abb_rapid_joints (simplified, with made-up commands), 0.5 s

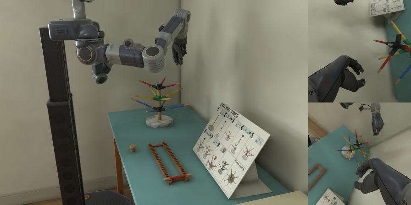R joints 25 88 -55 73 90 -102 -48, 523 -104 459, 14 -23 -96, -7 97 -24, 18, tips 15 30 125, 24 64 125, 7 63 126, -10 40 66, -21 39 59. L joints 83 38 -61 123 52 -70 -50, 485 314 381, 60 30 -74, -64 74 -22, 18, tips 15 -30 124, 24 -64 126, 6 -64 125, -10 -40 66, -21 -39 60. Torso joints 687. Base. Camera 158 -1484 718, 15 94 -32, 99 -17 -3
T_ROB_R: MoveAbsJ [25.1,87.9,-55.4,73.1,90.5,-102.2,-48.4], v10, fine, tool0;
T_ROB_R: g_MoveTo 18.2;
T_ROB_R: Set_thumb [15.0,30.0,124.9];
T_ROB_R: Set_index [24.0,63.5,125.4];
T_ROB_R: Set_middle [6.6,63.0,125.5];
T_ROB_R: Set_ring [-9.8,39.9,65.9];
T_ROB_R: Set_little [-20.9,39.4,59.5];
T_ROB_L: MoveAbsJ [82.8,38.2,-60.8,122.8,52.0,-69.8,-49.5], v10, fine, tool0;
T_ROB_L: g_MoveTo 18.4;
T_ROB_L: Set_thumb [15.0,-30.4,124.1];
T_ROB_L: Set_index [24.0,-63.8,126.0];
T_ROB_L: Set_middle [6.4,-63.7,125.3];
T_ROB_L: Set_ring [-9.6,-40.2,65.9];
T_ROB_L: Set_little [-21.3,-38.9,59.6];
Set_torso [686.7];
Set_base [0.0,0.0,0.0];

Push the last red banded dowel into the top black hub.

T_ROB_R: MoveAbsJ [30.4,88.4,-61.5,77.3,87.5,-101.4,-30.7], v100, fine, tool0;
T_ROB_R: Set_thumb [15.1,30.1,124.9];
T_ROB_R: Set_index [23.9,63.6,125.4];
T_ROB_R: Set_middle [6.6,62.2,125.6];
T_ROB_R: Set_ring [-9.8,39.8,65.8];
T_ROB_R: Set_little [-21.4,39.4,58.9];
T_ROB_L: MoveAbsJ [83.2,38.0,-61.2,122.7,52.0,-69.5,-49.7], v10, fine, tool0;
T_ROB_L: g_MoveTo 18.8;
T_ROB_L: Set_thumb [14.9,-30.3,124.1];
T_ROB_L: Set_index [24.0,-64.6,125.9];
T_ROB_L: Set_middle [6.4,-63.6,125.3];
T_ROB_L: Set_ring [-9.7,-40.0,65.4];
T_ROB_L: Set_little [-20.8,-39.4,59.8];
Set_torso [688.4];
Set_base [0.1,0.0,0.0];
